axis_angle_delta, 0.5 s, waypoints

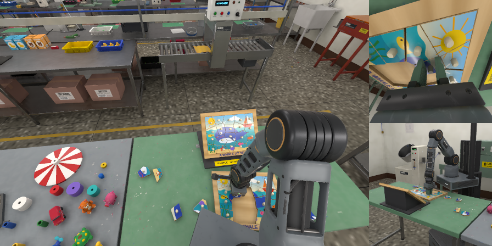R 342 75 30, 3 -6 -100, 94 33 1, 22. Base. Camera 14 197 775, 63 26 -74, 38 -92 0

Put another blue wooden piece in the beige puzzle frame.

position: 0.2 0.9 3.1; rotation: 0.05 0.01 -1.00 5.2; gripper: 3.4
base: 0.0 0.0 0.0
